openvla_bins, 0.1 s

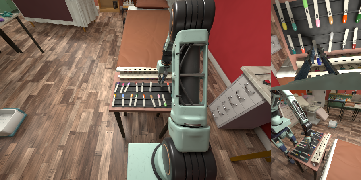R 197 -68 856, 2 58 81, -99 12 -6, 13. Base. Camera 713, 0 -61 -80

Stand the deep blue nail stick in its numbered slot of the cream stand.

124 119 126 143 127 130 15 128 128 128
